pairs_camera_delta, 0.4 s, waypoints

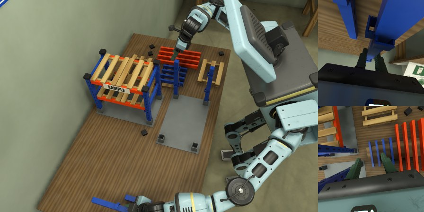R 83 -285 1375, -38 51 77, 22 -76 61, 54. L -140 449 1068, -64 26 72, -29 79 -54, 22. Base. Camera 1198, -4 -57 -82

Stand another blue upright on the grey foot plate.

R: position x=+0 y=+0 z=+0 | L: position x=+74 y=-112 z=-17 rotation rx=-6.3 ry=+18.7 rz=-12.3 grip=-22 | base forward=+0 left=+0 turn_left=+0.0
